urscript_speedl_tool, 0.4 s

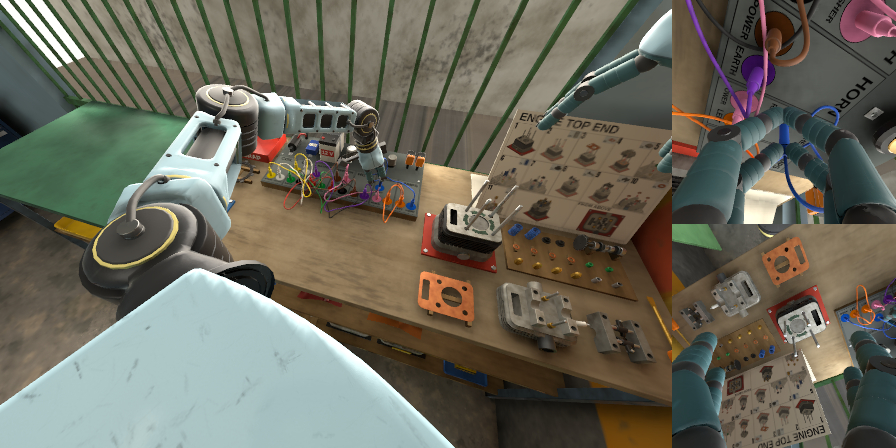R 354 172 271, 0 100 0, -74 0 68, 112, tips 19 -66 131, 19 66 131, -19 66 131, -19 -66 131. L 126 510 552, 30 95 6, -19 -1 98, 0, tips 19 5 132, 19 -6 132, -19 -8 131, -19 9 131. Base. Head 43 54. Camera 1403, 0 81 59, 100 0 0

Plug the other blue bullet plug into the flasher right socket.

speedl(in_tool([0.000, 0.000, 0.000, 0.00, 0.00, 0.00]), a=5) # right
rq_move(0) # right
set_thumb([0.000, 0.000, 0.000]) # right
set_index([0.000, 0.000, 0.000]) # right
set_middle([0.000, 0.000, 0.000]) # right
set_ring([0.000, 0.000, 0.000]) # right
speedl(in_tool([0.002, 0.003, 0.009, 0.00, 0.00, 0.00]), a=5) # left
rq_move(255) # left
set_thumb([0.000, 0.000, 0.000]) # left
set_index([0.000, 0.000, 0.000]) # left
set_middle([0.000, 0.000, 0.000]) # left
set_ring([0.000, 0.000, 0.000]) # left
set_base([0.000, 0.000, 0.000])
set_head([0.00, 0.00])
